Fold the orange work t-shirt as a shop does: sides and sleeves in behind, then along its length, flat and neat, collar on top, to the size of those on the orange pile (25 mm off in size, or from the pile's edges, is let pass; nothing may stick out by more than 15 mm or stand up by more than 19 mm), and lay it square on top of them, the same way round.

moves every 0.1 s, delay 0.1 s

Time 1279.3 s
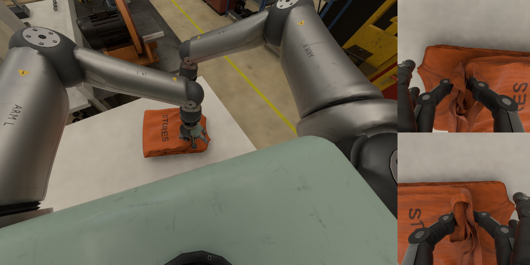C564 R485650367488599502599512512005t500488645i523579645m500511646r477578645e554540341 L490651315493600499401493489003t500513646i523422645m500492647r477423645e433540307

R503511500500500498500 L503512499500500499500
R502512499500500498500 L503512499500500499500
R502512499501500497500 L503512499
R502512499501500497500 L502512498500500499500
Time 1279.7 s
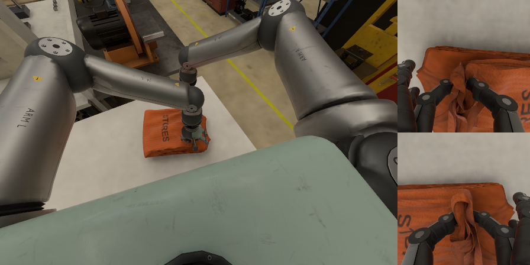C564 R486656367491600502599508512005t500488645i523579645m500511646r477578645e551543341 L492656316495600500401495489003t500513646i523422645m500492647r477423645e434544308

R502511500501501497500 L501511498
R501510500 L501510499501500499500
R501508499500500498500 L501508499
R501505499 L501505499500500499500
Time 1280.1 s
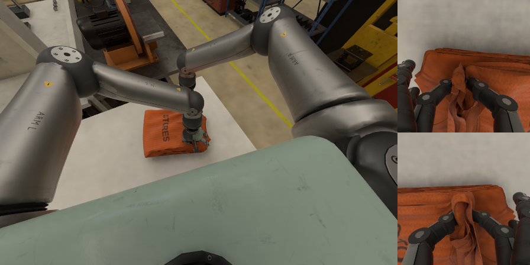C563 R487661368495600503599505511006t500488645i523579645m500511646r477578645e548546341 L493661315496600500401496489003t500513646i523422645m500492647r477423645e435548308

hold
L499500498
hold
hold
